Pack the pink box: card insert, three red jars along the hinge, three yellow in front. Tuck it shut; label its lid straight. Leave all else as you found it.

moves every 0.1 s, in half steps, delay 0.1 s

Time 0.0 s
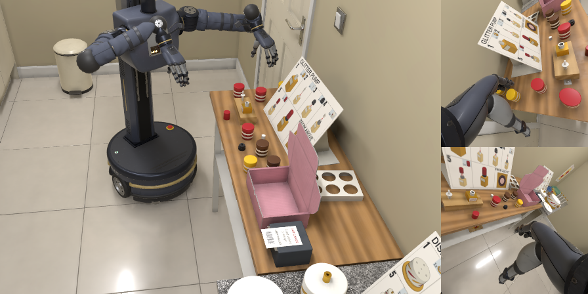C538 R466743673500600500567500425096t515488623i521606624m504606625r487607622l472604602e380721659 L559754738500600500433500575096t515512623i521394624m504394625r487393622l472396602e550748825

hold
R500496500 L500496500
R500488500e500488500 L500488500e500488500
R500478500e500476500 L500478500e500476500
R500466500e500466500 L498466500e500466502
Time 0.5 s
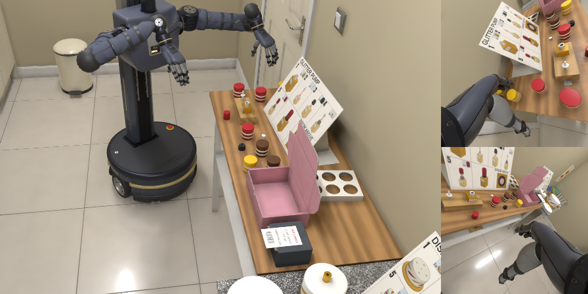C538 R466741673500600500567500425096t515488623i521606624m504606625r487607622l472604602e380720659 L559752738500600500433500575096t515512623i521394624m504394625r487393622l472396602e550747825

R498458500e500460500 L498458500e500460498
R498448500e502454500 L500448500e501454496
R500446500e502450502 L500446500e501452496
R500454500e500456500 L500454500e500456500
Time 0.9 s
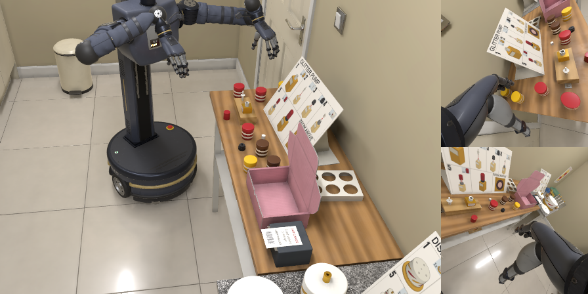C538 R466731673500600500567500425096t515488623i521606624m504606625r487607622l472604602e380712659 L559743738500600500433500575096t515512623i521394624m504394625r487393622l472396602e551739824

R500456502e500458500 L500458500e500458500
R500460500e500460500 L500460500e500460500
R500462500e500462500 L500462500e500462502
R500464500e500464500 L500464500e500462500
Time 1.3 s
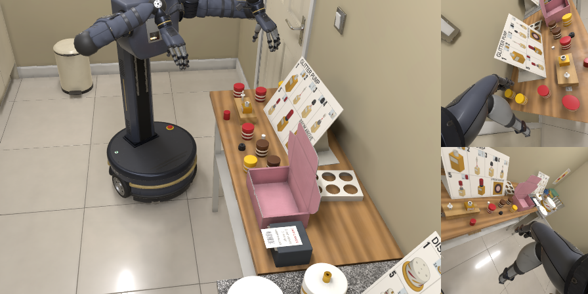C538 R466722673500600500567500425096t515488623i521606624m504606625r487607622l472604602e380702659 L559734738500600500433500575096t515512623i521394624m504394625r487393622l472396602e551729824

R500464500e500464500 L500462500e500464500
R500464500e500462500 L500462500e500464500
R500460500e500460500 L498460500e500462500
R498462500e500462500 L498462500e500460502
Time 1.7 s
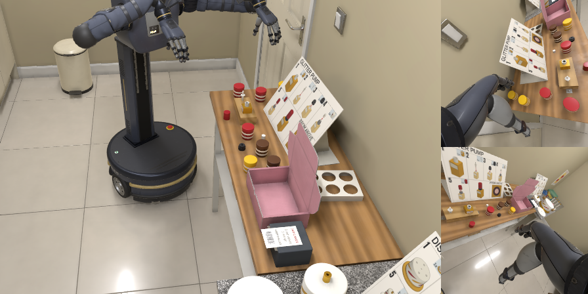C538 R466714673500600500567500425096t515488623i521606624m504606625r487607622l472604602e380694659 L559726738500600500433500575096t515512623i521394624m504394625r487393622l472396602e551721824

R498460500e500462500 L500460500e500460500
R500460500e500460500 L500460500e500462500
R500460500e500460500 L500462500e500462500
R500462500e500460500 L500462500e500462502
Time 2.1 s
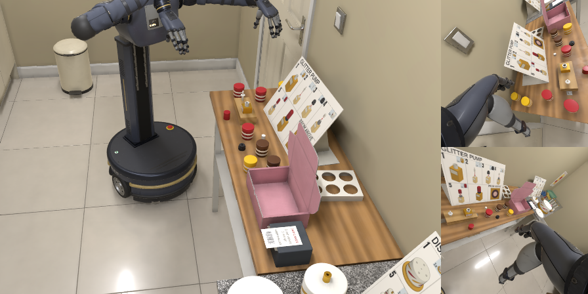C538 R466706673500600500567500425096t515488623i521606624m504606625r487607622l472604602e380686659 L559717738500600500433500575096t515512623i521394624m504394625r487393622l472396602e551713824

R500460500e500460500 L500460502e500460502
R500462500e500462500 L500460500e500460500
R500464500e500464500 L500464500e500462500
R500470500e500466498 L500470500e498466502
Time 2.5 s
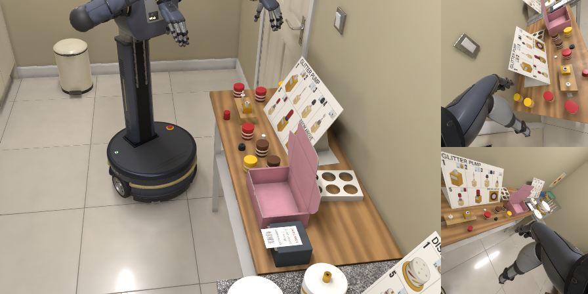C538 R466698673500600500567500425096t515488623i521606624m504606625r487607622l472604602e380678659 L559709738500600500433500575096t515512623i521394624m504394625r487393622l472396602e551705824

R500480500e498472498 L500480500e499474506
hold
hold
L500498500
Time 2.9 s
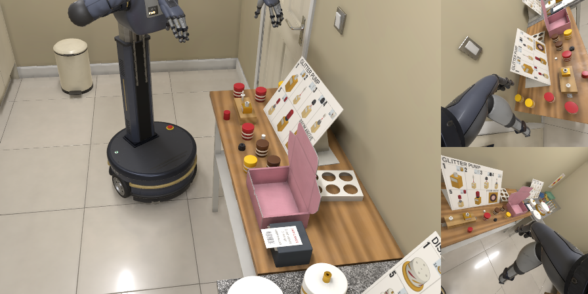C538 R466694673500600500567500425096t515488623i521606624m504606625r487607622l472604602e380672659 L559706738500600500433500575096t515512623i521394624m504394625r487393622l472396602e550699825

hold
hold
B500500499
B500500493
R500498500 L500500500 B500500481
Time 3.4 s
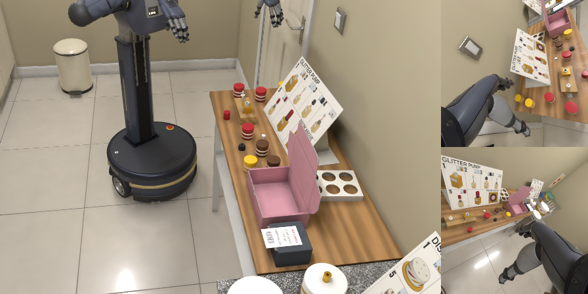C538 R466694673500600500566500425096t515488623i521606624m504606625r487607622l472604602e379672659 L559705738500600500433500575096t515512623i521394624m504394625r487393622l472396602e551699824

R498498498 B500500467
L497500497 B500500454
R493500497 L495498495 B500500443
B500500434
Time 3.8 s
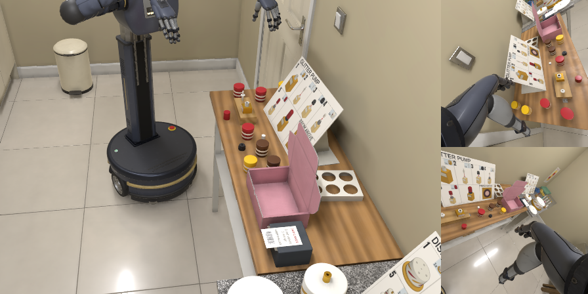C538 R456694669500600500560500420096t515488623i521606624m504606625r487607622l472604602e368672662 L554706726500600500440500580096t515512623i521394624m504394625r487393622l472396602e553699813

L498498498 B500500428
B500500424
B500500423
B500500425
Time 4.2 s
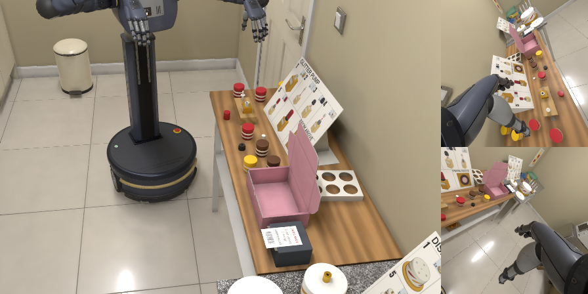C538 R429694663500600500542500409096t515488623i521606624m504606625r487607622l472604602e343672675 L538705698500600500458500591096t515512623i521394624m504394625r487393622l472396602e555699783

B500500430
B500500436
B500500445
B500500456
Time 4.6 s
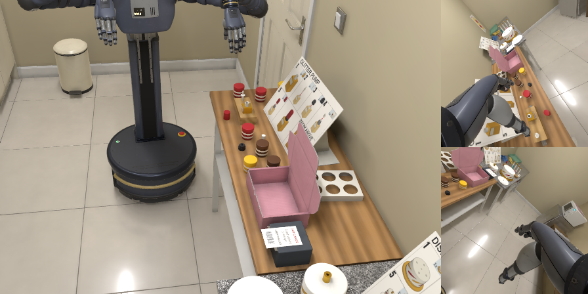C538 R402694663500600500522500402096t515488623i521606624m504606625r487607622l472604602e320672693 L515705674500600500478500598096t515512623i521394624m504394625r487393622l472396602e550699754

L502500502 B500500469
B500500482
R504500501 L505500503 B501500494
R506500501 L505500503 B505500500
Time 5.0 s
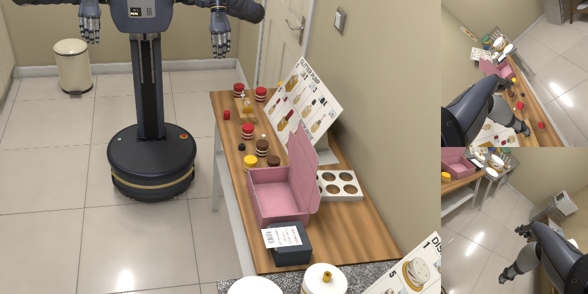C538 R389694665500600500512500401096t515488623i521606624m504606625r487607622l472604602e311672703 L503705665500600500488500599096t515512623i521394624m504394625r487393622l472396602e546699741

R504500499 B511500502
B517500501
B523500501
B529500500
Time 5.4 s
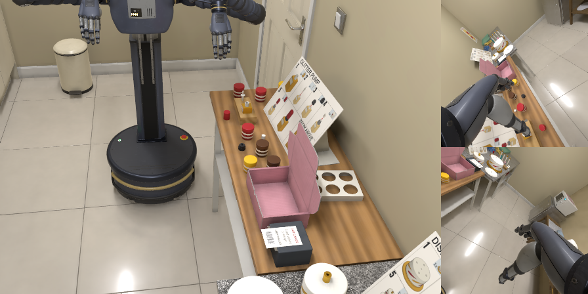C538 R391694661500600500512500401096t515488623i521606624m504606625r487607622l472604602e312672698 L505705662500600500488500599096t515512623i521394624m504394625r487393622l472396602e547699737

B535500500
B541500500
R502500498 B546500500
B551500500
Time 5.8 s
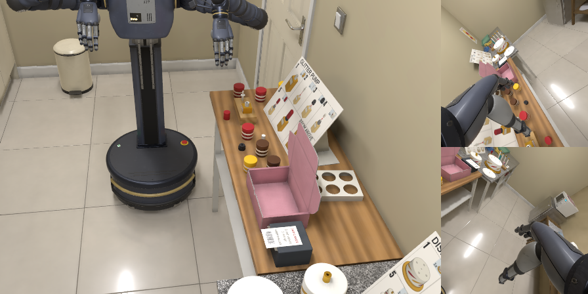C538 R392694647500600500512500401096t515488623i521606624m504606625r487607622l472604602e314672684 L506705647500600500488500599096t515512623i521394624m504394625r487393622l472396602e549699723

B555500500
B559500500
B563500499
B566500499
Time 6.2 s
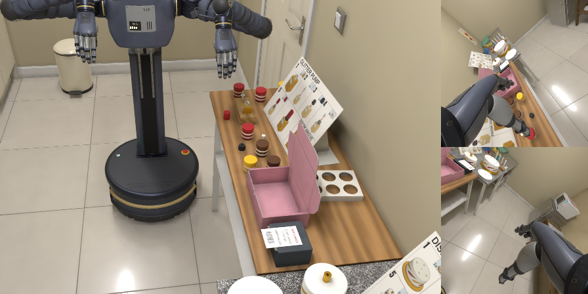C538 R395694624500600500512500401096t515488623i521606624m504606625r487607622l472604602e316672661 L509705624500600500488500599096t515512623i521394624m504394625r487393622l472396602e551699700

B568500500
B571500500
B573500500
B574500500
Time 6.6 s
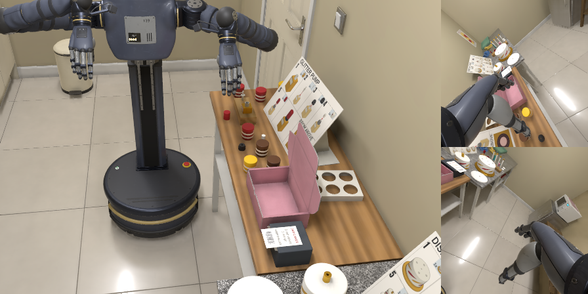C538 R399694595500600500512500401096t515488623i521606624m504606625r487607622l472604602e320672632 L512705595500600500488500599096t515512623i521394624m504394625r487393622l472396602e555699671

B575500500
B575500500
B575500500
B574500500
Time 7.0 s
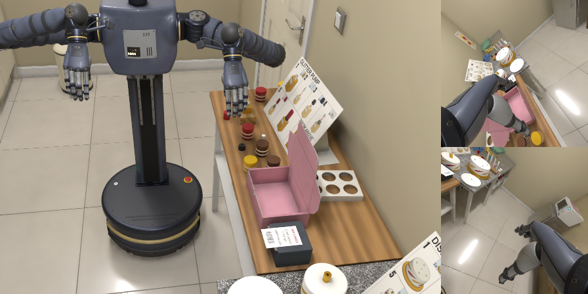C538 R402694563500600500512500401096t515488623i521606624m504606625r487607622l472604602e324672601 L516705563500600500488500599096t515512623i521394624m504394625r487393622l472396602e559699639

B573500499
B571500499
B568500500
B565500500
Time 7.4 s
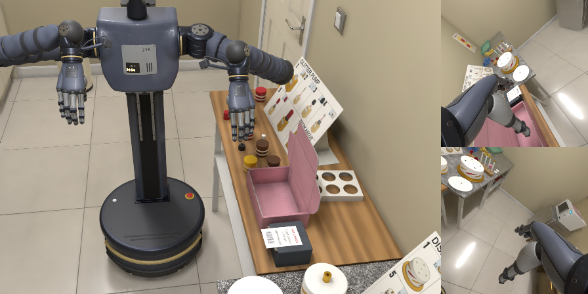C538 R406694532500600500512500401096t515488623i521606624m504606625r487607622l472604602e327672570 L520705532500600500488500599096t515512623i521394624m504394625r487393622l472396602e563699608

B562500500
B559500500
B554500500
B550500500
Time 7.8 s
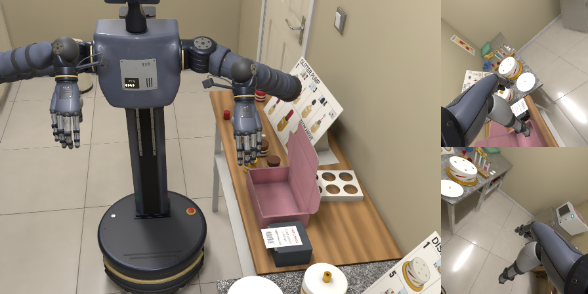C538 R409694505500600500512500401096t515488623i521606624m504606625r487607622l472604602e331672543 L523706505500600500488500599096t515512623i521394624m504394625r487393622l472396602e566699582

B545500500
B540500500
B534500500
B528500500
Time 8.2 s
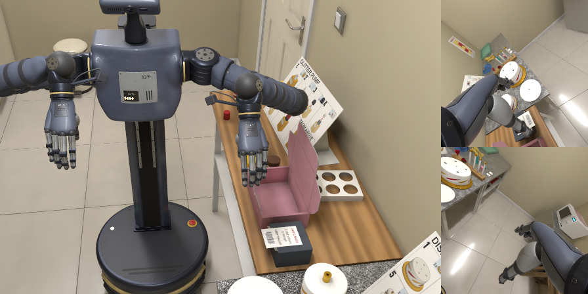C538 R412694485500600500512500401096t515488623i521606624m504606625r487607622l472604602e333672524 L525706486500600500488500599096t515512623i521394624m504394625r487393622l472396602e568699562

B522500500
B517500500
B511500500
hold
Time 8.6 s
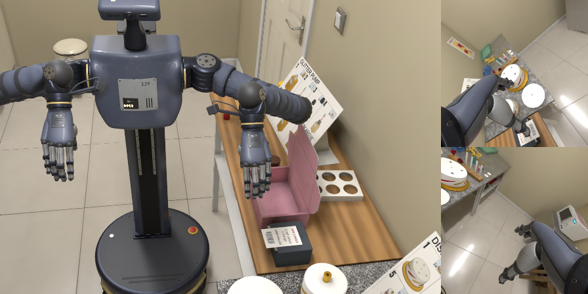C538 R413694475500600500512500401096t515488623i521606624m504606625r487607622l472604602e334672514 L527706476500600500488500599096t515512623i521394624m504394625r487393622l472396602e569699552

B500500504
B499500513
B500500523
R504500499 B500500533
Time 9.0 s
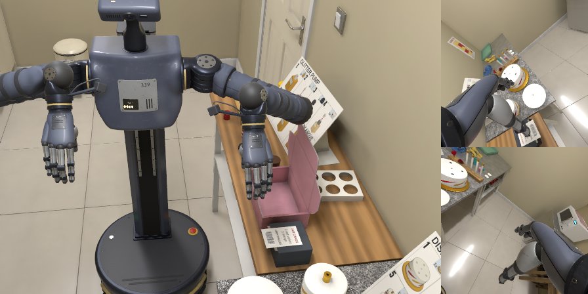C538 R415694474500600500514500401096t515488623i521606624m504606625r487607622l472604602e337672509 L529705477500600500486500599096t515512623i521394624m504394625r487393622l472396602e571699555

L506502499 B500500541
B500500550
B500500557
B500500564
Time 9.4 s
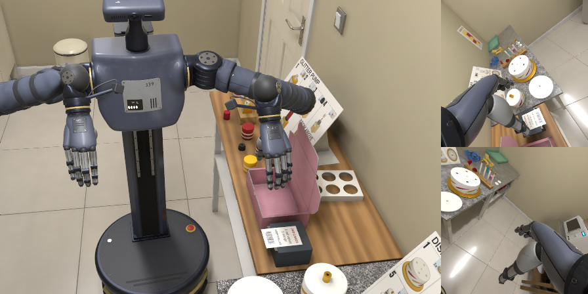C538 R432694472500600500527500404096t515488623i521606624m504606625r487607622l472604602e351672496 L545705490500600500473500596096t515512623i521394624m504394625r487393622l472396602e576699575

R502500502 L500500502 B500500569
B500500574
R502500500 L502500502 B500500578
B500500581
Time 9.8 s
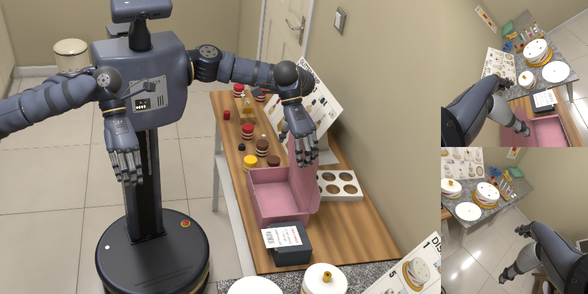C538 R455694473500600500544500410096t515488623i521606624m504606625r487607622l472604602e369672483 L563705511500600500456500590096t515512623i521394624m504394625r487393622l472396602e578699597

B500500583
B500500583
B500500583
B500500581
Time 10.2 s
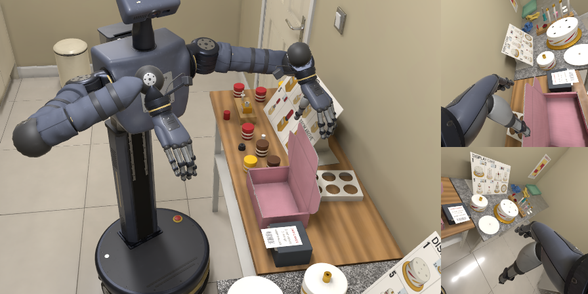C538 R486694481500600500564500423096t515488623i521606624m504606625r487607622l472604602e399672470 L581705544500600500436500577096t515512623i521394624m504394625r487393622l472396602e575699631

B500500578
B500500574
B500500570
B500500564
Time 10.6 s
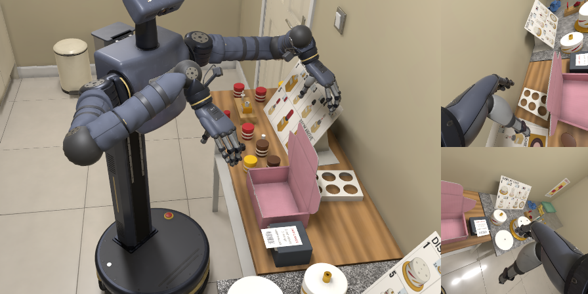C538 R512694495500600500580500440096t515488623i521606624m504606625r487607622l472604602e430672464 L590705578500600500420500560096t515512623i521394624m504394625r487393622l472396602e564699662

B500500557
L498500498 B500500549
B500500541
R498500498 L499500496 B500500532
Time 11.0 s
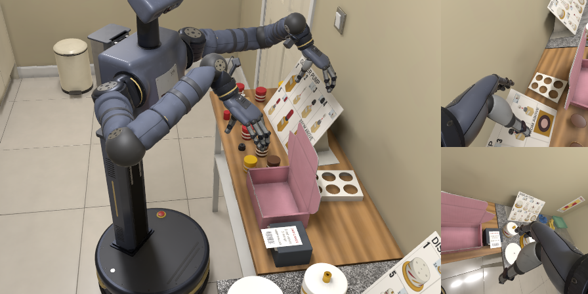C538 R529694510500600500589500455096t515488623i521606624m504606625r487607622l472604602e454672465 L591705605500600500411500545096t515512623i521394624m504394625r487393622l472396602e551699682

B500500523
R497500497 B500500514
L499498496
hold
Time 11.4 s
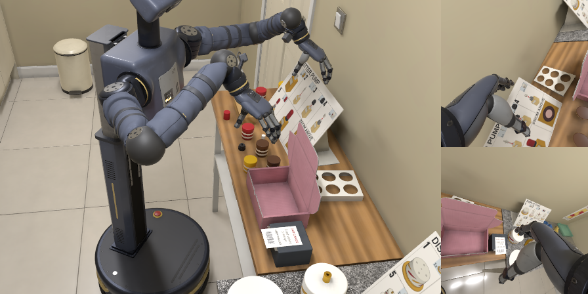C538 R535694516500600500593500462096t515488623i521606624m504606625r487607622l472604602e464672466 L590706616500600500407500538096t515512623i521394624m504394625r487393622l472396602e545699690

hold
hold
hold
hold
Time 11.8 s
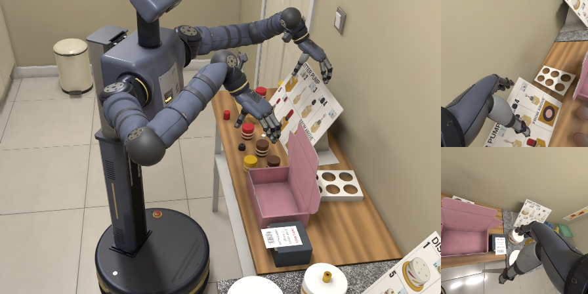C538 R535694516500600500592500462096t515488623i521606624m504606625r487607622l472604602e464672466 L590705616500600500407500538096t515512623i521394624m504394625r487393622l472396602e545699690

hold
Li501500500r500513502l500503502
Li502500500m501500500r500546492l502524507
Li502500500m502500500r502560468l506556494
Lr503547450l507560465
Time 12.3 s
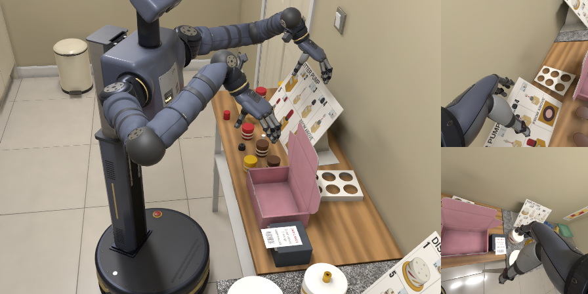C538 R535694516500600500592500462096t515488623i521606624m504606625r487607622l472604602e463672466 L590705616500600500408500538096t515512623i522395624m505394625r487428619l473413609e545699690

Lr502519456l504536454
Lr501504477l501507468
Ll500499487
Lt500499501i501503501m500502500r500500497l501499495
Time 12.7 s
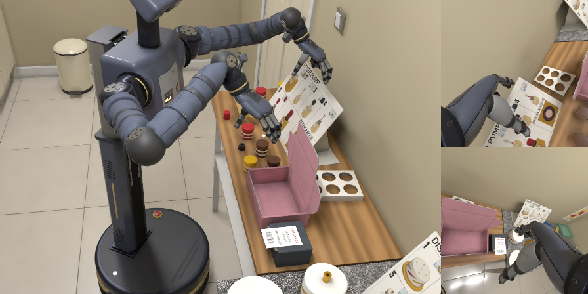C538 R535694516500600500592500462096t515488623i521606624m504606625r487607622l472604602e463672466 L590705616500600500408500538096t515512623i523394624m506394625r490460568l478461563e545699690

R493512487 L507510486500502500500t500490501i500513501m500510500
R483530471 L515524468502504500500t500488501i500514501m500512500
R474548448 L525542447502508502500t500485501i500511500m500512500
R466562432500500498500 L532556433504512501500t500487500i500510500m500512500
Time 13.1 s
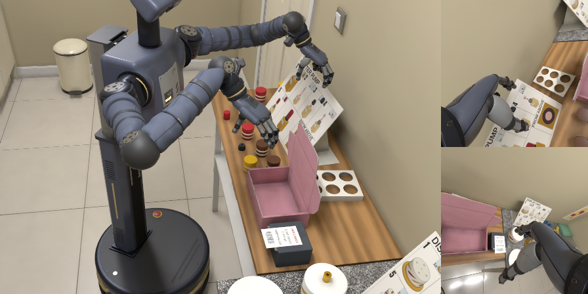C538 R533698512500600500592500462096t515488623i521606624m504606625r487607622l472604602e460675464 L593709612500600501408500540080t515502624i523408626m506404625r490460566l479461560e546700688

R459568425 L538568430504516501500t500489500i500504500m500512500
R455570428500500498500 L538572432504518501500t500494500i500504500m500505500
R455568428499500496500 L539574436504518501500t500499500i501500500
R455566428497500497500 L539576438504518501500t500490499i500506499m500504499r500500499l500500498
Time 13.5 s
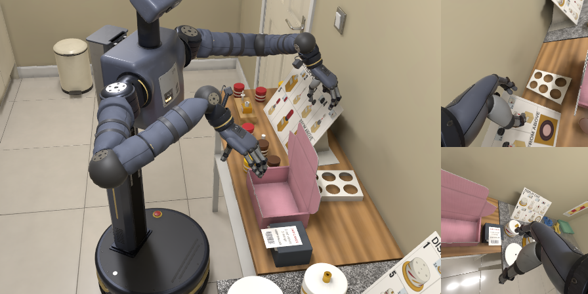C538 R524713497502600500593498462096t515488623i521606624m504606625r487607622l472604602e441684459 L601723597498600504414496551059t515490624i523415626m506416625r490460566l479461560e551706677

R455566428 L540578440504518499500t500499500i500503500m500502500r500500501l500500499
R453568429500500498500 L538580442504518499500r500500501
R451566427499500496500 L539584444504518501500l500500501
R449564428 L539582446504516499500
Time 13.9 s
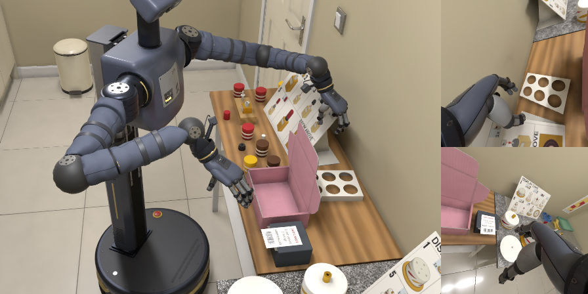C538 R514729479504600498593496462096t515488623i521606624m504606625r487607622l472604602e413691461 L610742583497600509422492563055t515488624i524418626m506417625r490460566l479461559e554713661

R449562429 L538584448504514499500e503518440
R449560429 L538586450502510500500
R453552439 L539586454
R463540455e459498517 L537588457500502498500
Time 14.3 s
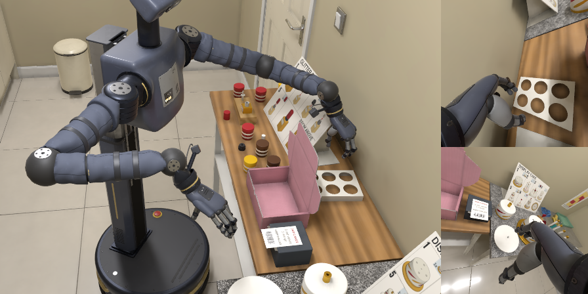C538 R504740466504600498592495462096t515488623i521606624m504606625r487607622l472604602e401690465 L618758574497599511427490568056t515488624i524418626m506417625r490460567l478461560e554716651

R478522474e477502509 L533574464
R491508488e491504504 L525558474
L515534486
L505516497
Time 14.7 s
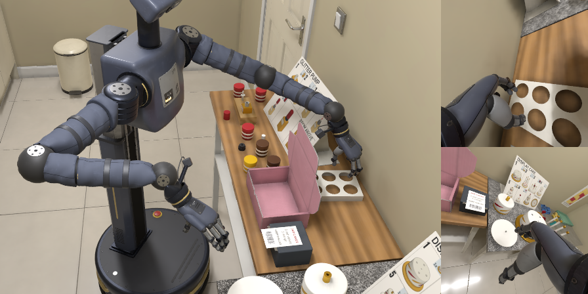C538 R500745460505600498592495462096t515488623i521606624m504606625r487607622l472604602e395690467 L624773567498599511428491568056t515488624i524418626m506417625r490460567l478461560e553720637

L502502500
R500500502
hold
hold
hold
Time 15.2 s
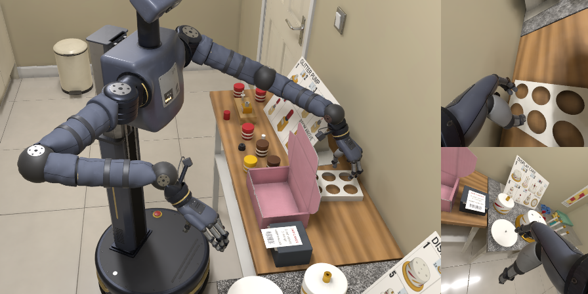C538 R500745460505600498592495462096t515488623i521606624m504606625r487607622l472604602e395690467 L624774566498599511428491568056t515488624i524418626m506417625r490460567l478461560e553720636

hold
L500500502
L500500502
L500500502
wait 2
L498524500
L498548500
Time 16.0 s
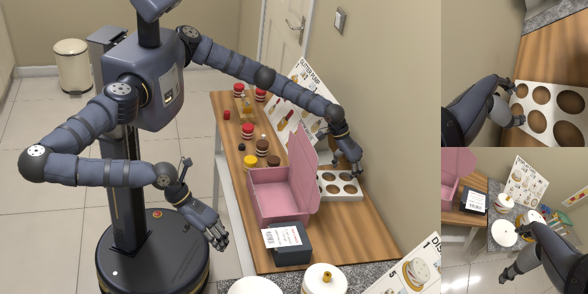C538 R500745460505600498592495462096t515488623i521606624m504606625r487607622l472604602e395690467 L624774567499599511428491568056t515488624i524418626m506417625r490460567l478461560e553720636

L498556500
L500548500
L500540500
L500532500
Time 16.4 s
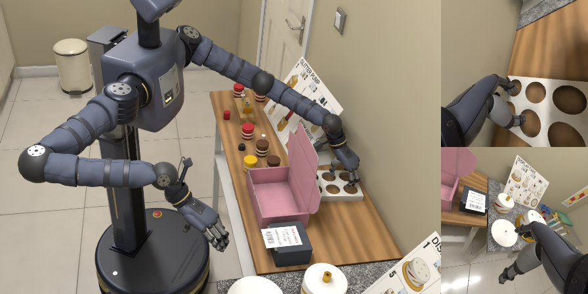C538 R501745460505600498592495462096t515488623i521606624m504606625r487607622l472604602e395690467 L624785567498599511428491568056t515488624i524418626m506417625r490460567l478461560e551724634

L500520500
hold
hold
Lt500496500i500504500m500504500
Lt500489500i500511500m500512500
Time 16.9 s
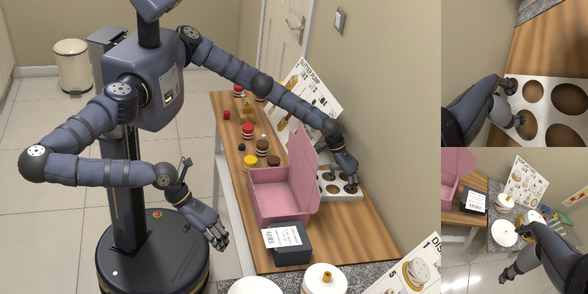C538 R500745460505600498592495462096t515488623i521606624m504606625r487607622l472604602e395690467 L624789567498599511428491568056t515488624i524418626m506417625r490460567l478461560e550726632

Lt500495500i500502500m500502500r500500499l501500499
Li500502500m500502500l501500500
Lt500497500i500504500m500504500
Lm500505500
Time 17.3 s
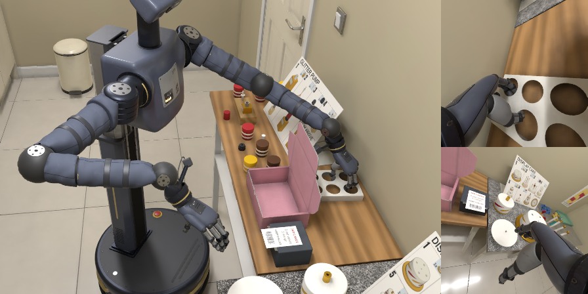C538 R500745460505600498592495462096t515488623i521606624m504606625r487607622l472604602e395690467 L624789567498599511428491568044t515482625i524423626m506423625r490460566l479461559e550726632

Lt500496500m500504500
Lt500497499m500501499
Lt500492499i500503499m500503499r500499498l500500498
Lt501488498i499505499m500504499r500500497
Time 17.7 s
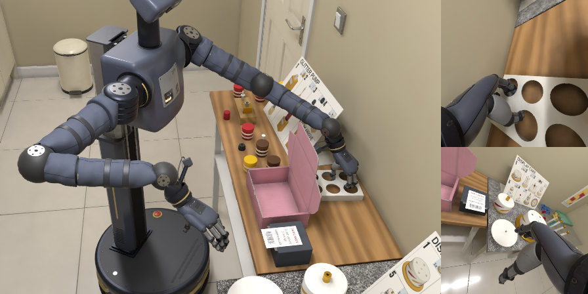C538 R500745460505600498592495462096t515488623i521606624m504606625r487607622l472604602e395690467 L624788567498599511428491568038t515481625i524428626m506427626r490460566l479461560e550726632

Lt501490498m500505499r500500497l501500497
Lt500491498i499506499m500506499r500500497
Lt500499500i500504500m500502500r500500497l501500498
Lt500501501i500502500m500500501r500500497l500500498
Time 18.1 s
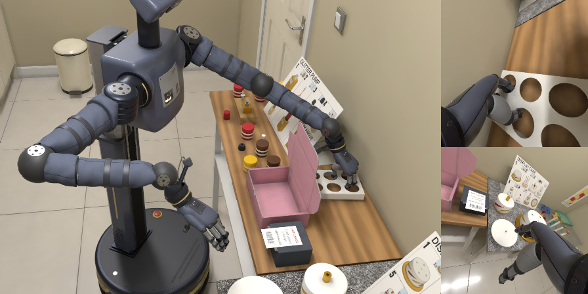C538 R500745460505600498592495462096t515488623i521606624m504606625r487607622l472604602e395690467 L624788567498599511428491568026t515473623i523431625m506432624r490460562l479461556e550726632

Lm500498501r500499498
Lt500499500m500499500l500499499
Li500501500m500500499r500500501l500500501
Lt500500499i500499500
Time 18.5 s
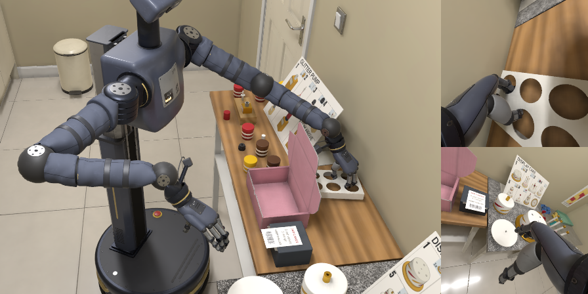C538 R500745460505600498592495462096t515488623i521606624m504606625r487607622l472604602e395690467 L624788567498599511428491568029t515475624i523432625m506431625r490459560l479460554e550726632

Lt500501500i500497500m500499500
Lt500503500i500496500m500497500
Lt500504500i500496500m500495500
Lt500508500i500492500m500491500r500500502l500500502
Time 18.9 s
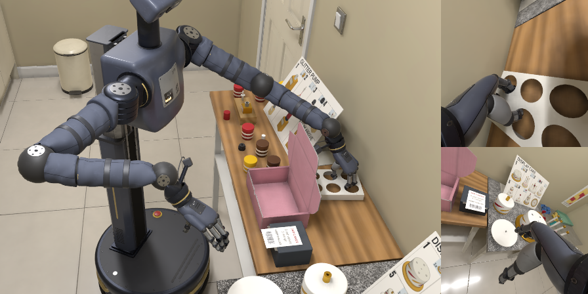C538 R500745460505600498592495462096t515488623i521606624m504606625r487607622l472604602e395690467 L624788567498599511428491568032t515476624i523429625m506430625r490460561l479461556e550726632

Lt500507500m500493501
Lm500495501r500500502
Lt500503500r500500502l500500502
L500498500500500498500r500500502
